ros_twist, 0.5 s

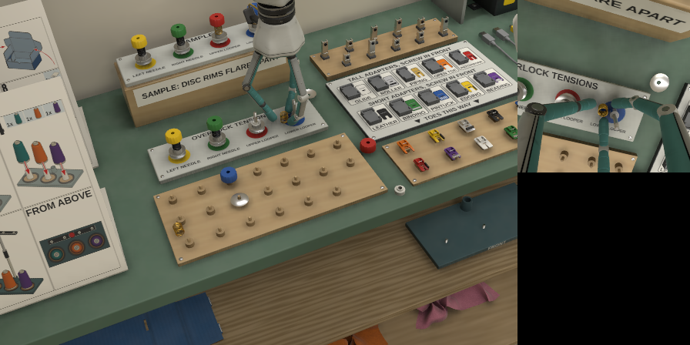R 190 -744 17, 0 0 -100, -99 12 0, 26, tips 0 -20 199, 17 10 200, -17 10 199. Base. Camera 368 112 732, -10 -71 -70, -97 22 -9

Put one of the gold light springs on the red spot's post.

twist: {linear: {x: 0.000, y: 0.000, z: 0.000}, angular: {x: 0.00, y: 0.00, z: 0.00}}
gripper: {position: 0.012}
thumb: {thumb_x: 0.000, thumb_y: 0.016, thumb_z: 0.000}
index: {index_x: -0.013, index_y: -0.009, index_z: 0.000}
middle: {middle_x: 0.013, middle_y: -0.007, middle_z: 0.000}
cmd_vel: {linear: {x: 0.000, y: 0.000}, angular: {z: 0.000}}
